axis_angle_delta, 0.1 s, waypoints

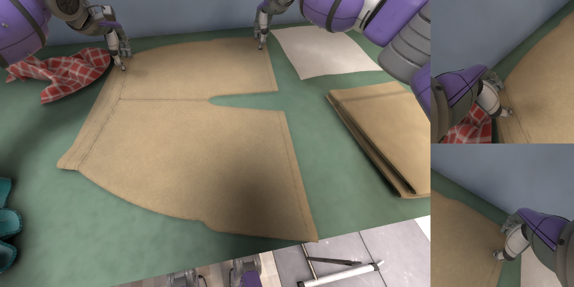R 752 -262 16, 0 0 -100, 99 -14 0, 46, tips 15 17 124, 21 77 125, 4 78 125, -12 76 122. L 719 169 16, 1 0 -100, -99 15 -1, 49, tips 15 -15 124, 21 -78 125, 4 -80 125, -12 -77 122. Base. Head -10 59. Camera 196 -12 323, 51 -9 -85, -18 -98 0

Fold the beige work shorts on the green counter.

right position: -0.2 0.0 -0.5; rotation: 0.68 0.73 0.04 0.6; gripper: 0.0; thumb: 0.4 4.1 -1.4; index: 0.0 -2.4 -0.6; middle: 0.0 -1.3 -0.3; ring: 0.0 -0.3 0.0
left position: -0.3 0.1 -0.5; rotation: -0.34 0.86 -0.38 0.1; gripper: 0.0; thumb: 0.4 -4.1 -1.3; index: 0.0 2.4 -0.5; middle: 0.0 1.3 -0.3; ring: 0.0 0.2 0.0
base: 0.0 0.0 0.0
head: -0.8 -0.8
